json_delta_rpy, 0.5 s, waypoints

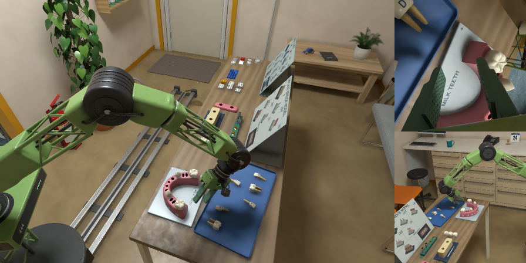R 869 -88 72, -56 -22 -80, -75 -26 61, 44. Base. Camera 779 -595 913, 11 73 -68, 99 -15 0

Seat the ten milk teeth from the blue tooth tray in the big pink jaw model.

{"arm": {"position": {"x": 33.9, "y": -51.0, "z": -13.7}, "rotation": {"roll": 34.5, "pitch": 6.0, "yaw": 3.6}}}
